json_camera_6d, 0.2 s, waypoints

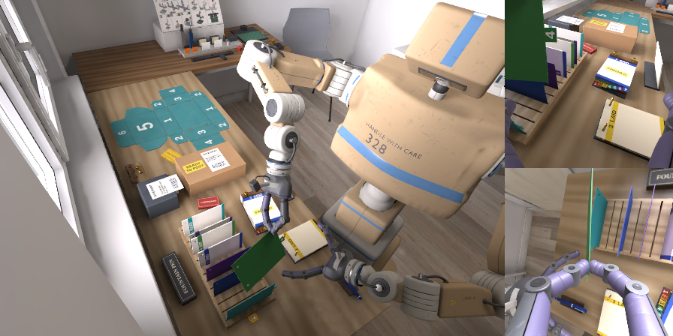R 52 156 769, -8 97 22, -61 -22 76, 0, tips 0 -6 145, 0 5 145. L 141 226 843, -70 -19 69, 63 -62 46, 126, tips 0 91 136, 0 -90 136. Base. Camera 914, 7 -69 -72
{"right": {"position": [0.052, 0.156, 0.769], "rotation": [-0.790, 0.069, -0.609, -0.608, -0.223, 0.762], "gripper": 0.000, "thumb": [0.000, -0.006, 0.145], "index": [0.000, 0.005, 0.145]}, "left": {"position": [0.141, 0.226, 0.843], "rotation": [-0.344, -0.760, -0.551, 0.631, -0.622, 0.464], "gripper": 0.126, "thumb": [0.000, 0.091, 0.136], "index": [0.000, -0.090, 0.136]}, "base": [0.000, 0.000, 0.000]}

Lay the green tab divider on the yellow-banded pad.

{"right": {"position": [0.083, 0.141, 0.793], "rotation": [-0.766, 0.223, -0.603, -0.619, -0.003, 0.785], "gripper": 0.000, "thumb": [0.000, 0.020, 0.128], "index": [0.000, -0.033, 0.116]}, "left": {"position": [0.132, 0.240, 0.796], "rotation": [-0.223, -0.684, -0.694, 0.554, -0.675, 0.487], "gripper": 0.126, "thumb": [0.000, 0.091, 0.136], "index": [0.000, -0.090, 0.136]}, "base": [0.000, 0.000, 0.000]}
